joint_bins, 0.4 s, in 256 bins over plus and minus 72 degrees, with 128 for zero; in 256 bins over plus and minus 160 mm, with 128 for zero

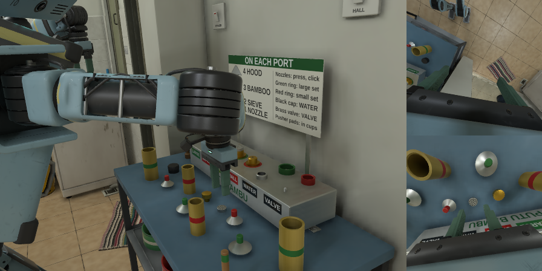R joints 112 64 -105 114 -99 75 -115, 436 -330 69, 0 -1 -100, 24 97 -1, 42. L joints 141 66 -85 124 -65 107 -117, 362 300 347, 0 1 -100, 0 100 1, 110. Torso joints 424. Base. Camera -90 -898 463, 61 73 -30, 75 -66 -7

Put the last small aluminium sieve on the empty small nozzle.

124 128 127 127 125 124 128 98 128 128 128 128 128 128 128 255 128 128 128 128
